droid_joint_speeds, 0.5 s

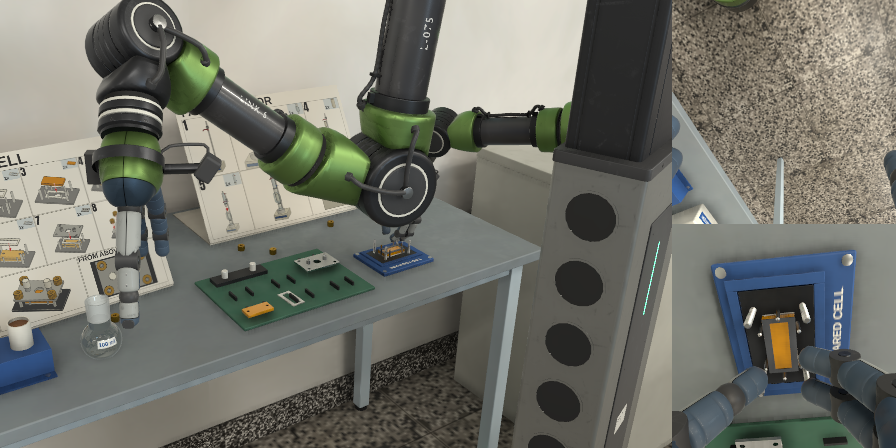R joints -6 -26 105 -14 -40 -144, 355 -186 63, 5 15 -99, -95 32 0, 20, tips 0 -19 145, 12 18 146, -12 18 146. L joints 62 0 128 -39 -108 -129, 189 568 322, 0 0 -100, -67 74 0, 126, tips 0 75 145, 12 -74 147, -12 -74 147. Torso joints 755. Base. Camera -371 996 681, 54 -74 -40, -80 -60 2

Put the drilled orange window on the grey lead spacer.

[-0.15, 0.03, 0.06, -0.25, -0.25, 0.12, 0.84, 0.000, 0.000, 0.000, 0.000, 0.000, 0.000, 0.000, 0.000, 0.000, 0.00, 0.00, 0.00, 0.00, 0.00, 0.00, 0.00, 0.000, 0.000, 0.000, 0.000, 0.000, 0.000, 0.000, 0.000, 0.000, 0.000, 0.000, 0.000, 0.000]
